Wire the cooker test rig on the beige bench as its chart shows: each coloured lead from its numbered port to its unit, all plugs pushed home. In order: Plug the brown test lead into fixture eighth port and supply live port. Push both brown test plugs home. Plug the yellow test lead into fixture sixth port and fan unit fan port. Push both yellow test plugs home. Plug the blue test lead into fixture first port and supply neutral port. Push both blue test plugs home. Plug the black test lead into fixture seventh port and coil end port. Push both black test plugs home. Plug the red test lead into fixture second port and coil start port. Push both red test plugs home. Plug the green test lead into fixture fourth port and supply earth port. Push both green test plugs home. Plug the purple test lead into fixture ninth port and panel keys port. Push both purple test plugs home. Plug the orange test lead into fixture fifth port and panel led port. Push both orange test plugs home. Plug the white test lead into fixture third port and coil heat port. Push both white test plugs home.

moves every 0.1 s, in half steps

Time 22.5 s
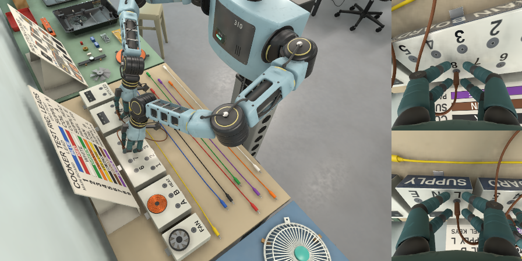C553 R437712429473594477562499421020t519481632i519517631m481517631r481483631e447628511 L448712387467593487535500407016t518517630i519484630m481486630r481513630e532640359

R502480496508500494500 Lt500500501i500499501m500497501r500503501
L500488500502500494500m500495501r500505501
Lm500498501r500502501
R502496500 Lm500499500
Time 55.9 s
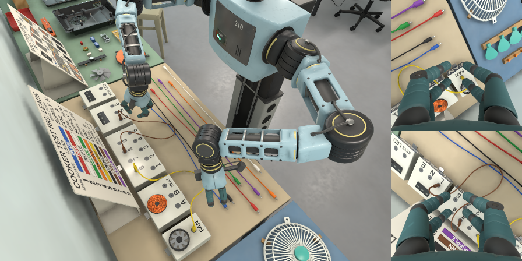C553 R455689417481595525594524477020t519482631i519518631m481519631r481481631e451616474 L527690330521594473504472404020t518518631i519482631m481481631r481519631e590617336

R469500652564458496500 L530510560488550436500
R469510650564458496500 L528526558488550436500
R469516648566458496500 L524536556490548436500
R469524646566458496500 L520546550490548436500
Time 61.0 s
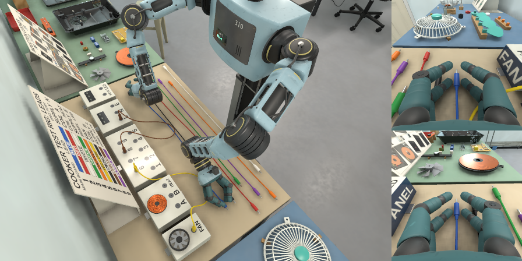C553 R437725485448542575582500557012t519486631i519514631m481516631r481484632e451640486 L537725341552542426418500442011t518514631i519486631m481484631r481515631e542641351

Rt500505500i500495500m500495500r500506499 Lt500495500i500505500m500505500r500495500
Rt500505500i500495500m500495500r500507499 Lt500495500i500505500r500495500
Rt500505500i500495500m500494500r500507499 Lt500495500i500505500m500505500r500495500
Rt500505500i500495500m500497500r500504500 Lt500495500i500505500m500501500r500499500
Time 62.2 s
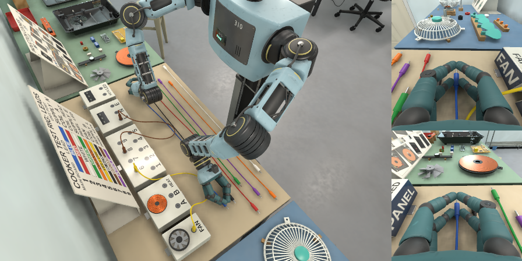C553 R437723484449542575582500557000t519493630i519506630m481512631r481489632e450639487 L536722341552542426418500442000t518505632i519493633m481488632r481511632e543640350

R504458498 L502460504t500493497m500508497
R504460500 L500462504
R504466500 L500466502
R502476500 L500476502
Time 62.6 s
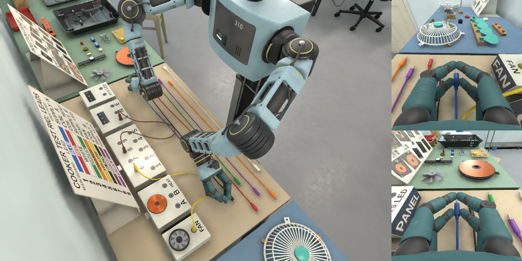C553 R438717484448542574582500557000t519493630i519506630m481512631r481489632e449635488 L536717342552542426418500442000t518505632i519493633m481488632r481511632e543636348

hold
hold
hold
hold
R516496510 L514494510e498494500
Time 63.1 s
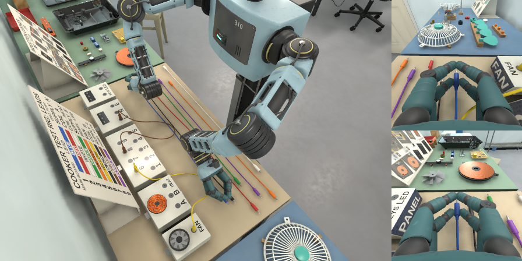C553 R437716484449542575582500557000t519493630i519506630m481512631r481489632e449634489 L536716342552542426418500442000t518505632i519493633m481488632r481511632e544635348

R532490520 L528490522
R554484534 L552484540
R574478545 L570478553
R586474555 L584474561500500500500
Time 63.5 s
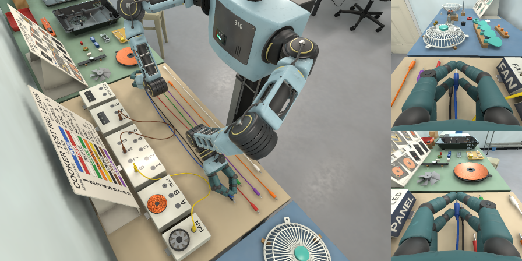C553 R444714488448542574582500557000t519493630i519506630m481512631r481489632e448633491 L542714347552542426418500443000t518505632i519493633m481488632r481511632e545634347

R592472559 L588472565
R594472561 L591472567
R590472557 L586472563
R564474542 L562474546e506502496
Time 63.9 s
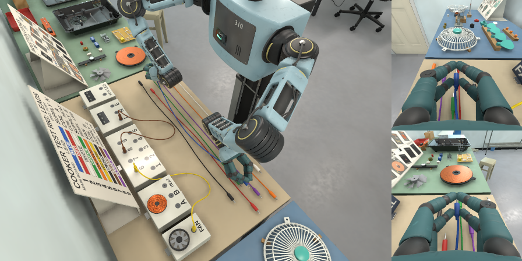C553 R459710497448543574582500557000t519493630i519506630m481512631r481489632e448634496 L556709357551543425418499443000t518505632i519493633m481488631r481511632e549635345

R534476522e498494504 L532474524e498492498
R508470504500504500500e494478502 L504468504500498500500e496474496
R492462492494506500500e492462506 L486458496500496504500e498458492
R484448484486512502500 L472442492504490514500e500428488
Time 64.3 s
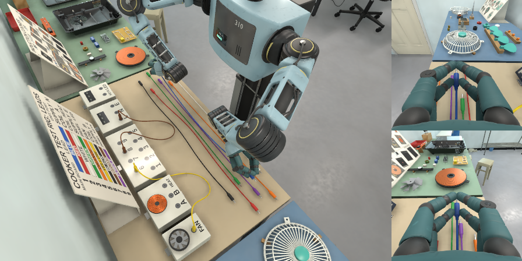C553 R462705499449543574583501556000t519493630i519506630m481512631r481489632e447632497 L559704359552543426418499443000t518505632i519493633m481488631r481511632e549632344

R478436478474518506500 L462430492506484526500e514410482
R472426470460526508500 L446420496510476538500
R468422462450532510500 L434418502512470550500
R466422450442538510500 L420422507514464558500
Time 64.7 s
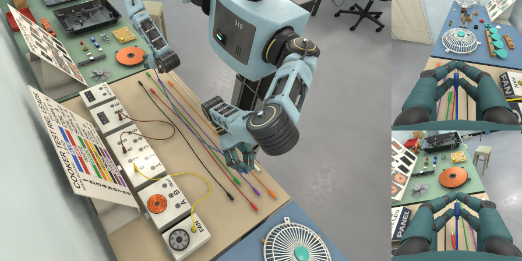C553 R458695495457556571589513544000t519493630i519506630m481512631r481489632e446621507 L551693359550556434426488433000t518505632i519493633m481488631r481511632e553618341

R464426442436542512500 L412428513516462562500
R464434434434544512500 L404438517516460564500
R461444426432544515500 L398448521516460566500
R461454420432544513500 L394460525517460568500
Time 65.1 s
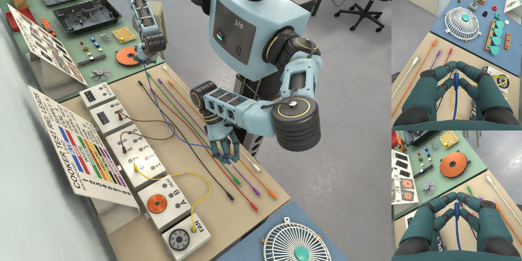C553 R453685484468576556595529514000t519493630i519506630m481512631r481489632e448613520 L536683361540577450449473418000t518505632i519493633m481488631r481511632e562610338

R461464414432544513500 L390470527517460568500
R461476410430544513500 L388482531519460568500
R461488408430544515500 L386492533519460568500e500496500
R459502406430544513500 L384504533519460568500e496512498
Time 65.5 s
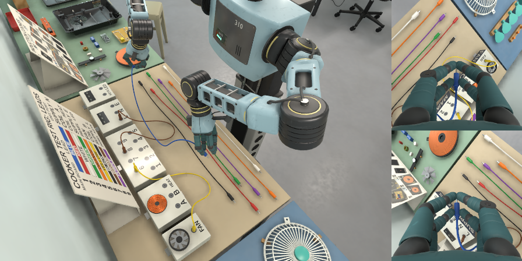C553 R446680470473591532592534479000t519493630i519506630m481512631r481489632e450611526 L518680366518592464480468407000t518505632i519493633m481488631r481510632e564608338

R459516404430544513500 L382516533519460568500
R459532404430544513500 L382528531519460568500
R459544408430544513500e500522502 L384540527519460570500
R463556416430542513500 L392554523519460570500
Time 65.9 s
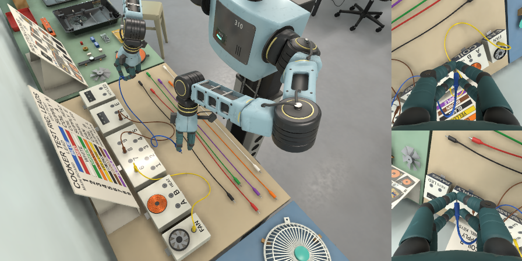C553 R440684454471596503580526446000t519493630i519506630m481512631r481489631e450614526 L498684371491596474512475404000t518505632i519493633m481488631r481510632e561612338

R465564428430542513500 L402562519519462568500e488554500
R472566442436538512500 L418566513516466562500
R476566456446532510500 L434568506514470554500
R482560468458524508500 L452564500512478542500e504572504
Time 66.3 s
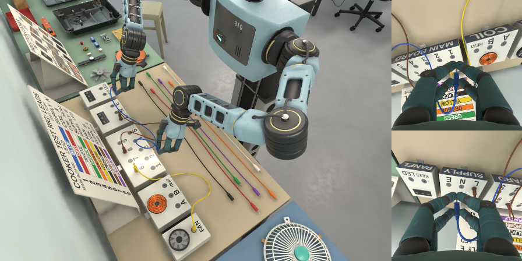C553 R433694443463590478564508424000t519493630i519506630m481512631r481489631e450619527 L483693373464590477537491408000t518505632i519493633m481488631r481510632e559621339

R486552476470516504500 L466556498508486530500e510572504
R492538484 L480542494504492518500e512562504
R494528490 L488532494e508544504
Le504528504
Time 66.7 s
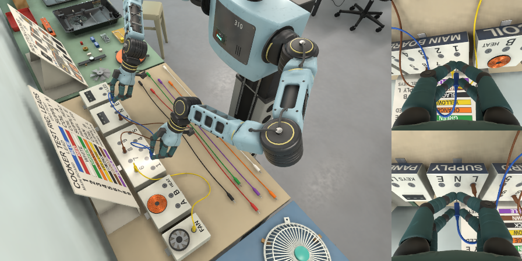C553 R431701439459586470558499419000t519493630i519506630m481512631r481489631e450623526 L478701372455586477544499410000t518505632i519493633m481488631r481510632e560630339

hold
hold
hold
hold
